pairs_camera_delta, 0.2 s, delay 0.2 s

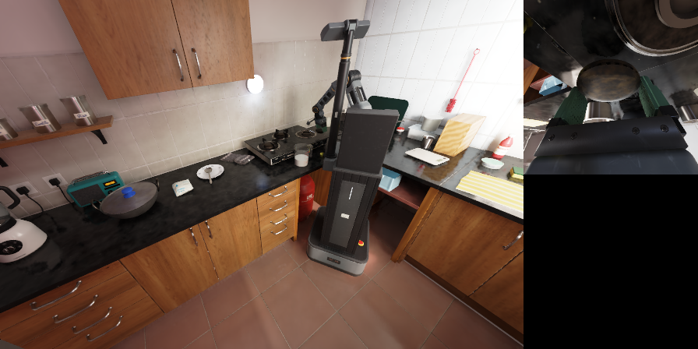R 511 -390 1574, 35 73 58, -28 -52 81, 83. Base. Camera 1583, -7 -83 -55

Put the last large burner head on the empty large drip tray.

position x=-92 y=-28 z=+55 rotation rx=-1.4 ry=-21.6 rz=-13.9 grip=-11 | base forward=+0 left=+0 turn_left=+0.0
